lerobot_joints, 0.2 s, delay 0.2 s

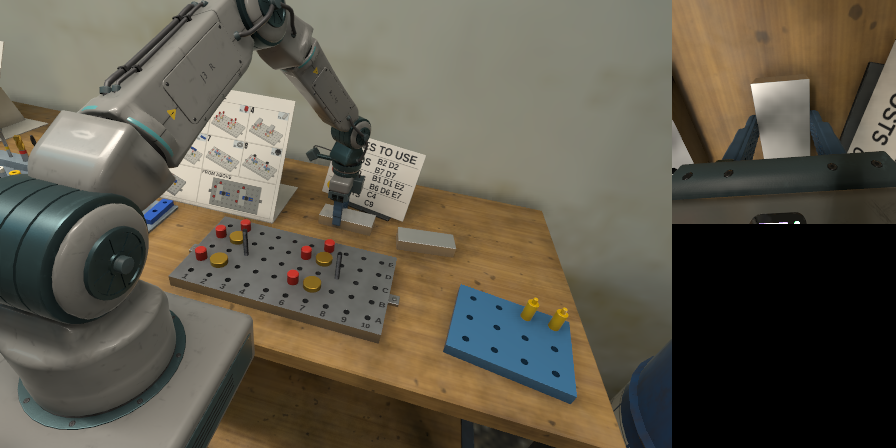R joints 1 60 -21 82 28 43 59, 640 -143 26, 0 1 -100, 100 -3 0, 56. Torso joints 591. Base. Camera -131 -283 552, 80 15 -58, 25 -96 9
{"j1.pos": 0.8, "j2.pos": 60.0, "j3.pos": -21.2, "j4.pos": 81.8, "j5.pos": 28.1, "j6.pos": 43.4, "j7.pos": 58.6, "grip.pos": 51, "t1.pos": 591.1, "forward.pos": 0.0, "left.pos": 0.0, "turn_left.pos": 0.0}

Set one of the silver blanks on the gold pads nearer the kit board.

{"j1.pos": -1.5, "j2.pos": 49.8, "j3.pos": -19.9, "j4.pos": 92.8, "j5.pos": 23.8, "j6.pos": 41.3, "j7.pos": 49.5, "grip.pos": 36, "t1.pos": 591.2, "forward.pos": 0.0, "left.pos": 0.0, "turn_left.pos": 0.0}
